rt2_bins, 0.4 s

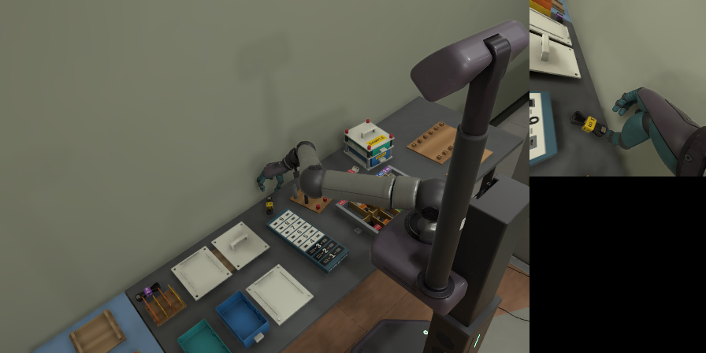R 735 71 86, 16 17 -97, 65 72 24, 38, tips 15 20 125, 24 73 126, 6 73 125, -10 41 66, -21 39 60. Base. Camera -333 789 1298, 62 -41 -66, -63 -77 -12

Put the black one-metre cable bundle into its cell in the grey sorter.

0 128 128 126 128 128 128 156 128 128 128 128 128 128 128 128 128 128 128 128 128 128 128 128 128 128
